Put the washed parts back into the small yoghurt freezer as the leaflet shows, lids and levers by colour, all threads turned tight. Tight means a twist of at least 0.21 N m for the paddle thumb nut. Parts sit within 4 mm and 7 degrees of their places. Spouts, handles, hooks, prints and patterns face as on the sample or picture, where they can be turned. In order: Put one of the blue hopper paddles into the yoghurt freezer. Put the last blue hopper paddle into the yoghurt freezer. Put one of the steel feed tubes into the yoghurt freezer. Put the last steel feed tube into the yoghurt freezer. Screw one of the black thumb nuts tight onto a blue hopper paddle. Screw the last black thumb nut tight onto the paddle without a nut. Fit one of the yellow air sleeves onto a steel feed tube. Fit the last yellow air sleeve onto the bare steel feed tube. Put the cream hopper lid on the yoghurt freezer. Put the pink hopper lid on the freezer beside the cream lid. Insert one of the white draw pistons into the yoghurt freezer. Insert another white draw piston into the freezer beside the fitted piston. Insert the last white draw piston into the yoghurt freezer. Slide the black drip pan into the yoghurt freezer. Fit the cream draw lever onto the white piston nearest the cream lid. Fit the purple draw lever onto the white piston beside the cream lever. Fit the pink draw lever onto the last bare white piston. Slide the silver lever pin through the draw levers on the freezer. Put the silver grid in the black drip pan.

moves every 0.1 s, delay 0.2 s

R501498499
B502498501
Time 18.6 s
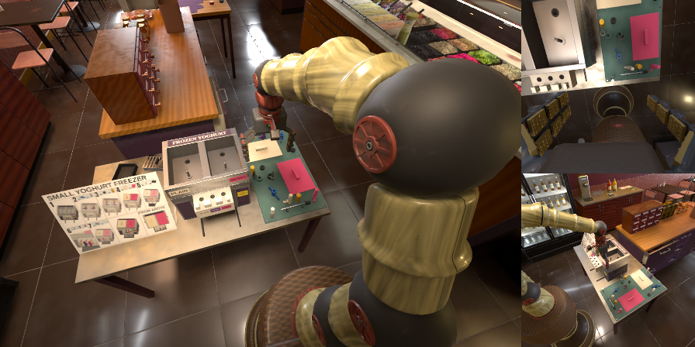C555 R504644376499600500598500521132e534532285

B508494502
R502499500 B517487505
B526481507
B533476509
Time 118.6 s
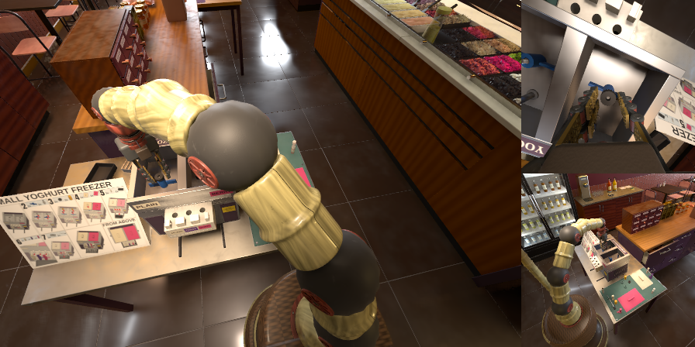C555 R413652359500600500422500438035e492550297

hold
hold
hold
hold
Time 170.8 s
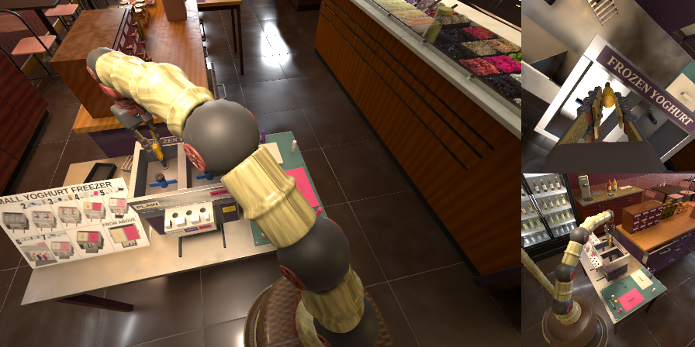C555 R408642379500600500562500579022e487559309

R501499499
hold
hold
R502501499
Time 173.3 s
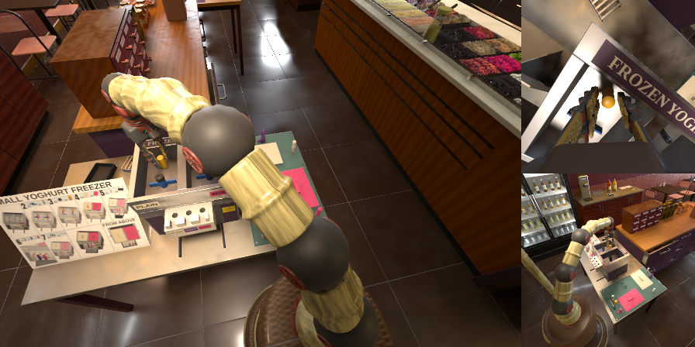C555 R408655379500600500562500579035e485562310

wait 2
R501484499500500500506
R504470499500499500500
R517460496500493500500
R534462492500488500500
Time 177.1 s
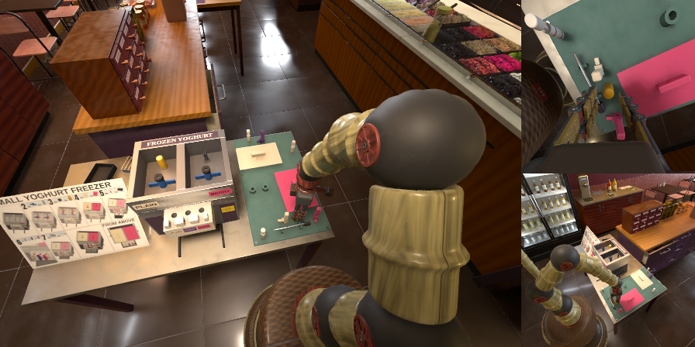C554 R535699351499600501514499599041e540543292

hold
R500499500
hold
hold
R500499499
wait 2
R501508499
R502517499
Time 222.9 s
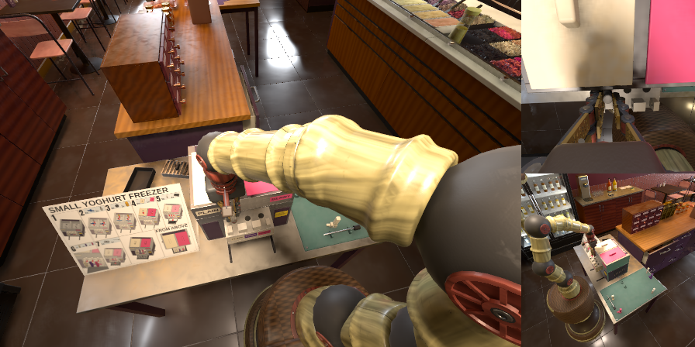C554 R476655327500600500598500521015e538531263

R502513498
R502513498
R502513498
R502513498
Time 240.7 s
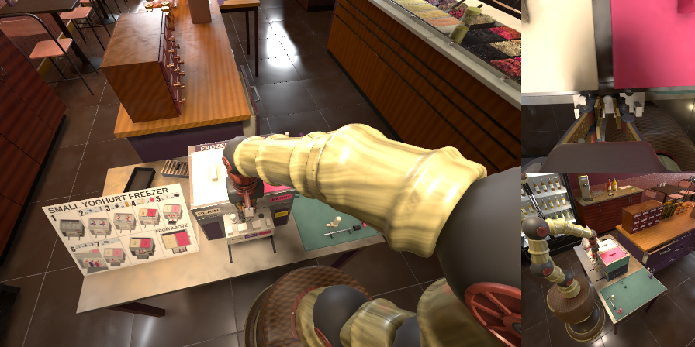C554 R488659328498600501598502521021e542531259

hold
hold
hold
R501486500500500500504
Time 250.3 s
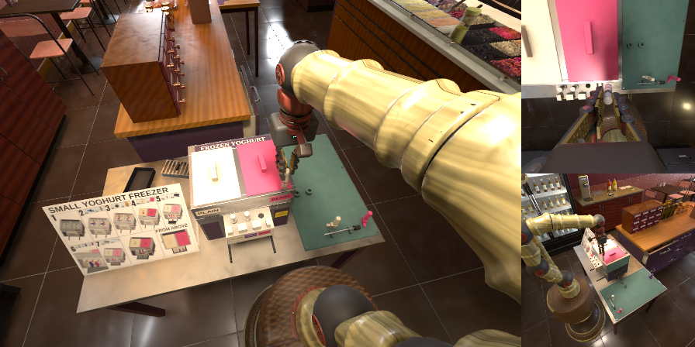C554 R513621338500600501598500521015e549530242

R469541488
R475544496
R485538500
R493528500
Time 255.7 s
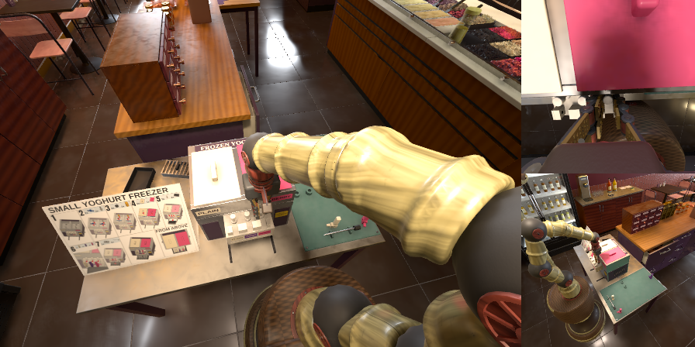C554 R499659331500600500598500521015e543532257

R501499498500500501513
hold
hold
hold
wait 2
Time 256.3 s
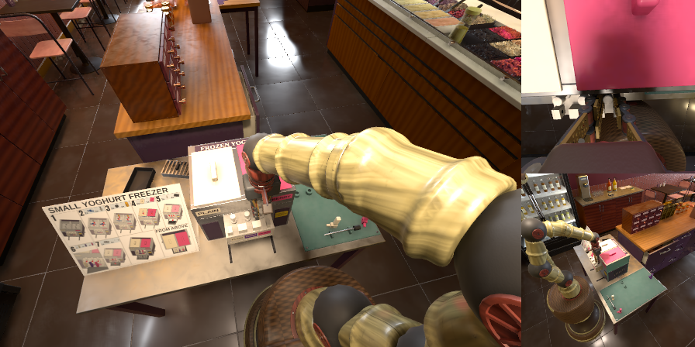C554 R499659331499600500598501521025e544532257

hold
hold
R502485499
R501471499
R501457500
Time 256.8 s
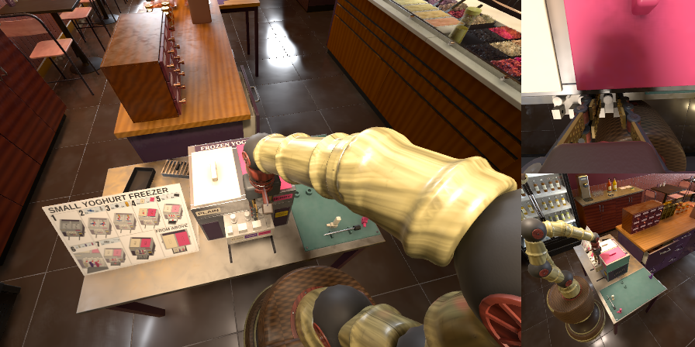C554 R499659331499600500598501521029e544532256

R501453500
R501457500
R501467499
R501482499
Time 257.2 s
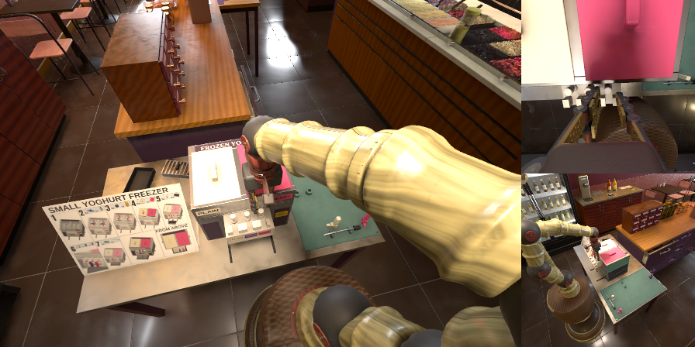C554 R499643331498600500598501521029e548530248

hold
hold
hold
hold
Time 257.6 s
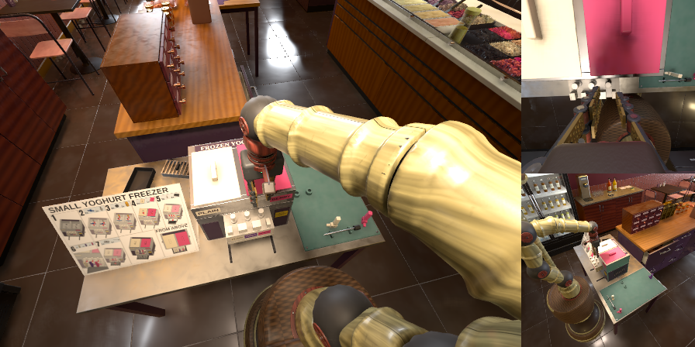C554 R499636331499600500598501521029e549530247

R501498499 B500502500
B500506500
B499513500
B498521500
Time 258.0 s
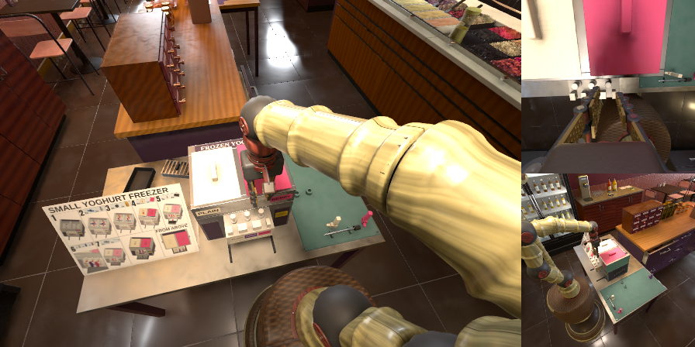C554 R498636331499600500598501521029e548530247

B498529500
B498536500
B497542500
B496547500
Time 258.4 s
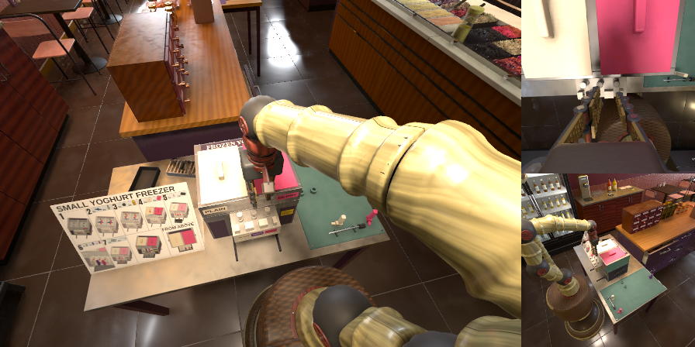C554 R498636331498600500598502521029e546530246

B496552501
B496557501
B496561500
B495563500
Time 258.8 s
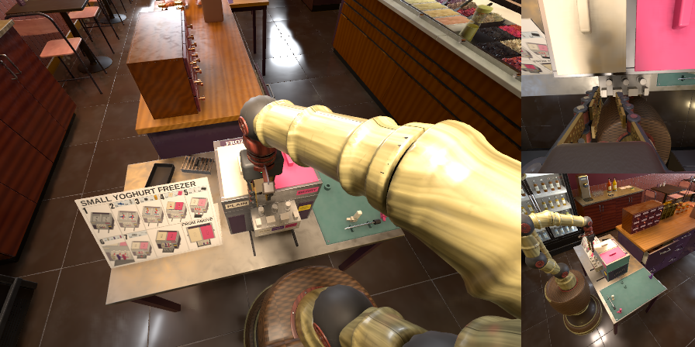C554 R498636331499600500598501521029e549530247

B495565500
B495566501
B495567500
B495566500
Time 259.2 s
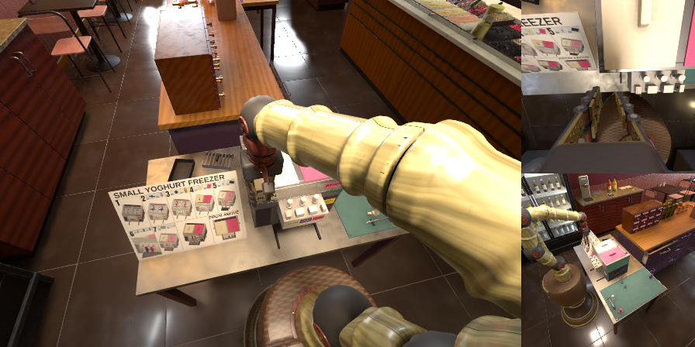C554 R498636331499600500598501521029e546530246

B496564500
B496561501
B496557501
B496553500
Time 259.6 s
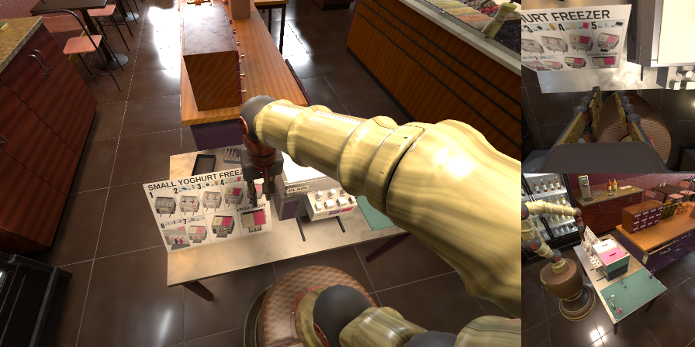C554 R499636331499600500598501521029e547530246

B496548500
B497543500
B497537500
B498530500
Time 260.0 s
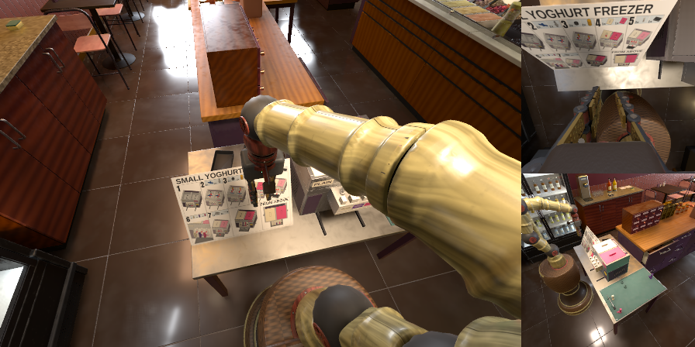C554 R499636331499600500598501521029e548530246

B498523500
B499516500
hold
hold
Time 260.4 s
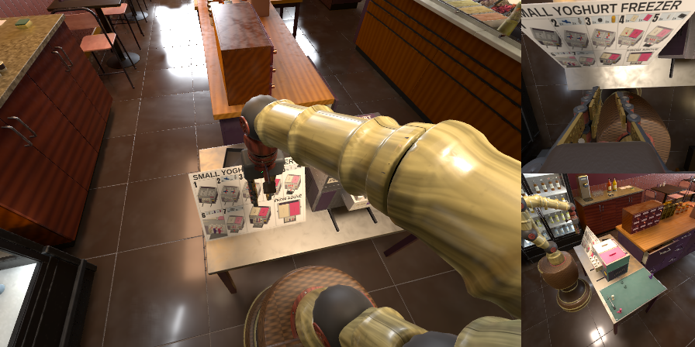C554 R499636331499600500598501521029e549530247

hold
hold
hold
hold
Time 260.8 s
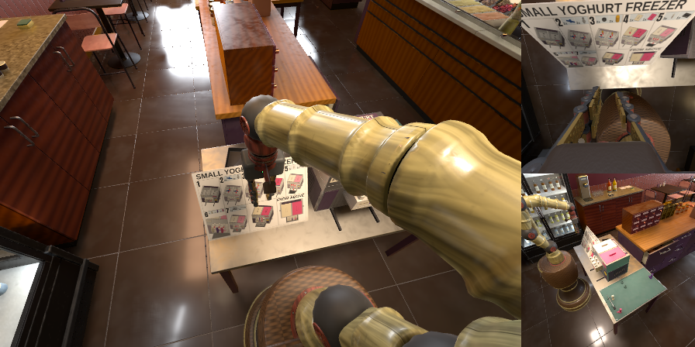C554 R499636331499600500598501521029e549530247

hold
hold
R499501512500502500496
R496504526500503500500
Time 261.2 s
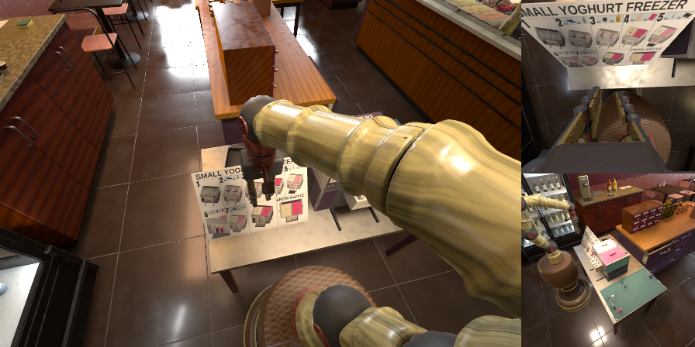C554 R499636331499600500598501521029e549530247

R492506543500505500500
R490506552500506500500
R489504556501507500500
R490504557501507500500
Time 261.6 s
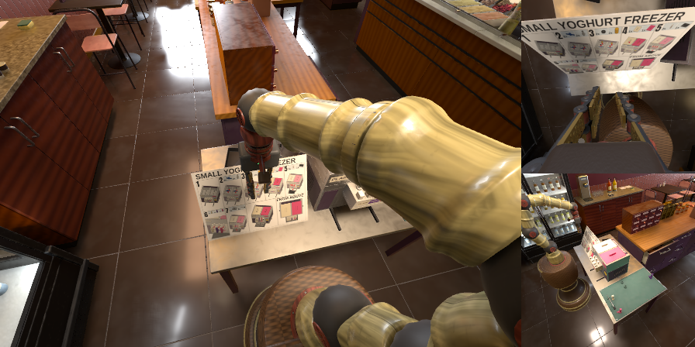C554 R496638343499600499599501516025e541530262

R490503557502507500500
R490505557502507500500
R489509556502507500500
R490515555501506500500
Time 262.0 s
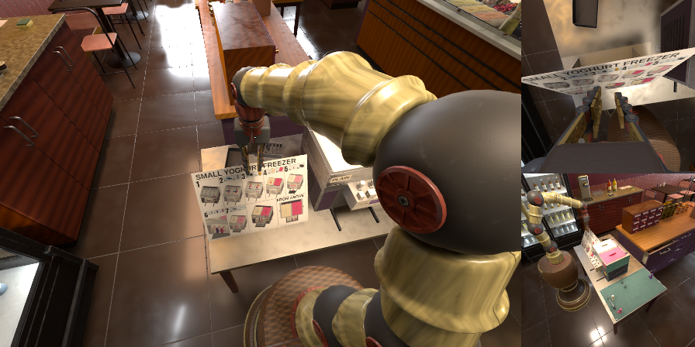C554 R491641366499600499600501507025e532533281

R491524551501505501500
R492532546501504501500
R493540540501503500500
R493543537502502500500
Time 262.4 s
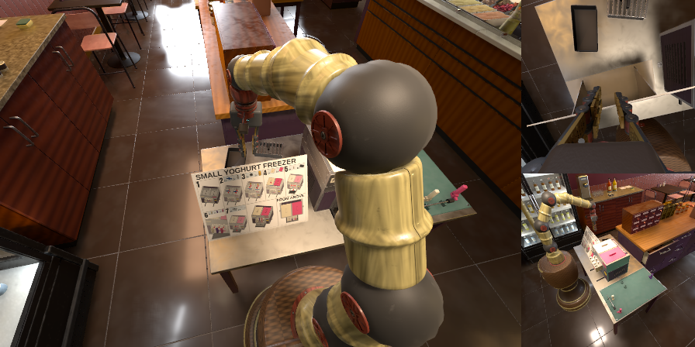C555 R486651390499600499600501498025e525541301

R494546535
R494546534502501501500
R494547533
R494547533
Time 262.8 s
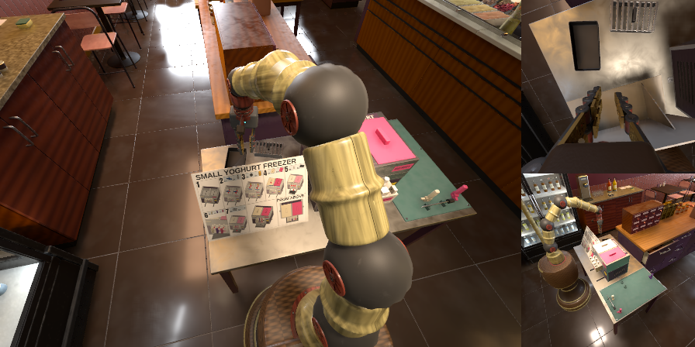C555 R484667403500600499600500496025e519552318

R494548532
R494548531
R494547529
R494545527
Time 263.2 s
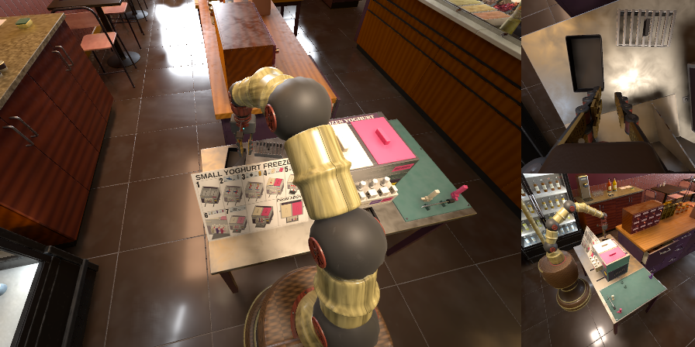C555 R481687416500600499600500495025e514567333

R496538518501501500500
R499529509
R500514502
hold
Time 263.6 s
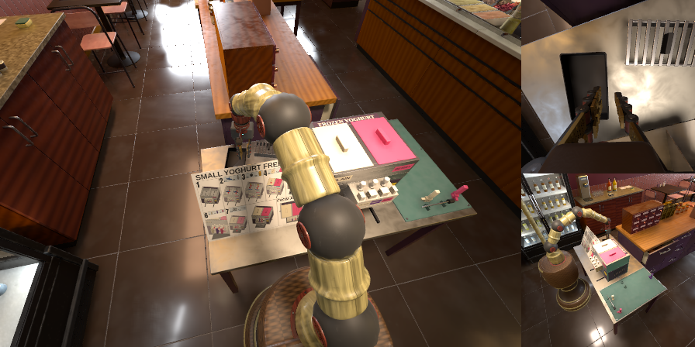C555 R479705425500600499600500494025e511581341

hold
hold
hold
R501507499500500501500
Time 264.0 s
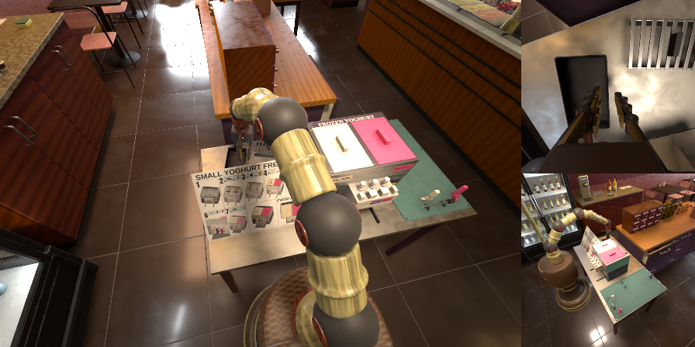C555 R479707426500600500600500494025e511582342

R501514498
R502519497
R501516499
R501509499
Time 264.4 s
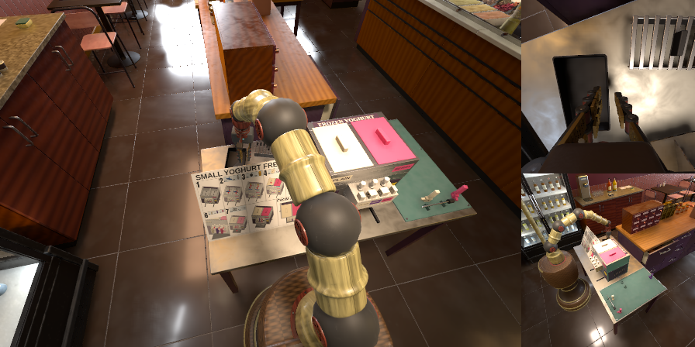C555 R479711425499600500600501494025e511584343

hold
hold
hold
hold
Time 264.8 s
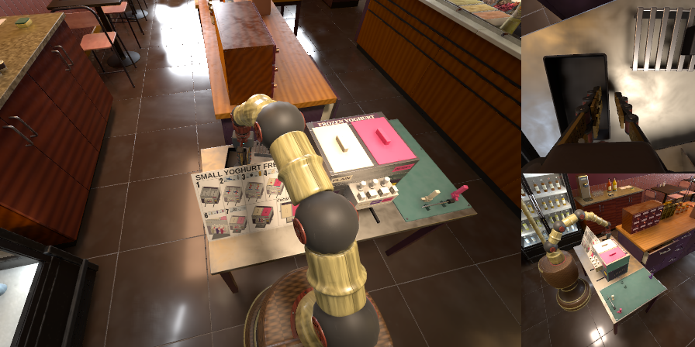C555 R479715425499600500600501494025e511586344

R501499499500500500476
hold
R501498499
hold
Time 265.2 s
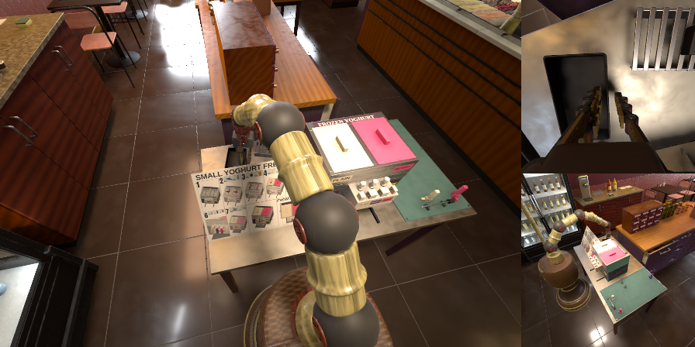C555 R479715425499600500600501494025e511586344

hold
hold
hold
hold
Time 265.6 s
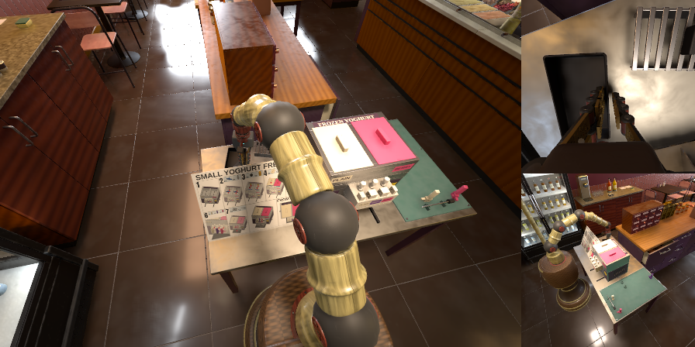C555 R479715425499600500600501494007e511586344

hold
hold
hold
hold
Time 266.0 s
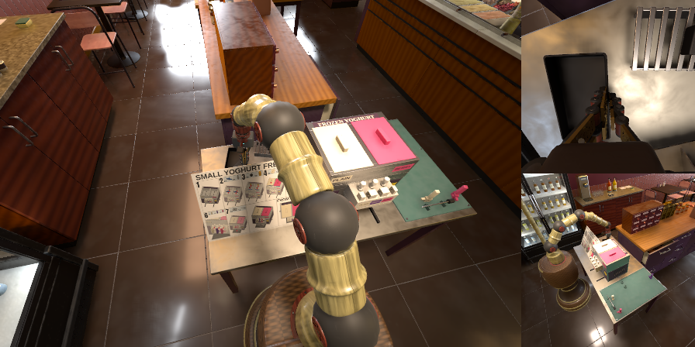C555 R479715425499600500600501494002e511586344

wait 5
R503485498500502500500
R507471496500505500500
R514455492501510501500
R522450486500516500500
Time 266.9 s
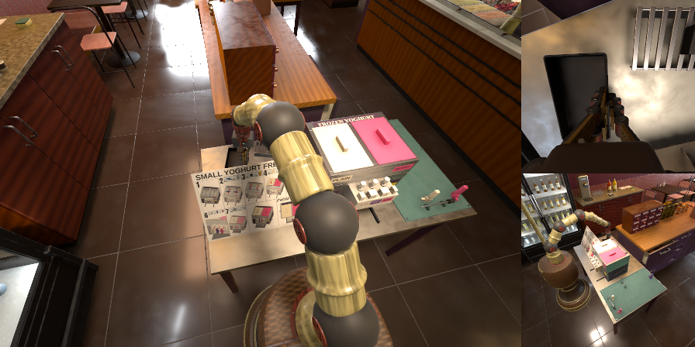C555 R479712425499600500600501493002e512582342

R526447484500519500500
R527447483499520500500
R528448482499520500500
R529449480498521500500
